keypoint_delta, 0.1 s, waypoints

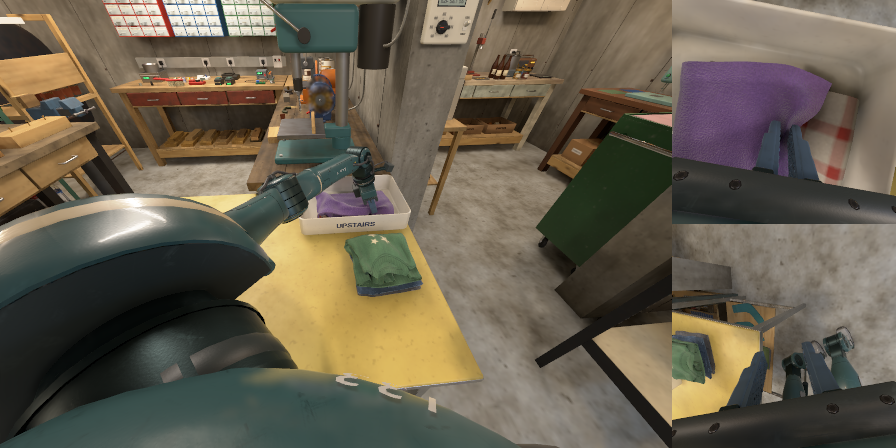R 369 322 -10, -5 93 37, 37 36 -85, 42. L 132 488 643, 33 94 8, 5 7 -100, 11. Base. Head 45 41. Camera 1340, 0 66 75, 100 0 0

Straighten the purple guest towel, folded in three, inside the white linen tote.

R499500501 L501500503498501503499501495 B500501500 E497501
